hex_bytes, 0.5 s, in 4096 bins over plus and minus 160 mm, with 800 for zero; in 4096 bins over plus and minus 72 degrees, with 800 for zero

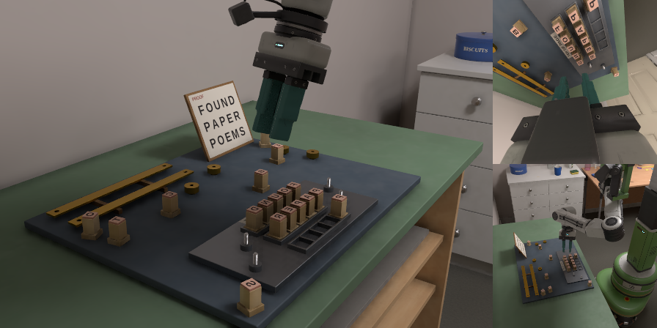R 36 221 707, -25 95 -18, 57 0 -82, 28. Base. Camera 385, 0 36 93, 100 0 0

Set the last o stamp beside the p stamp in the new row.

360557B2A8948ECA67B41800800800
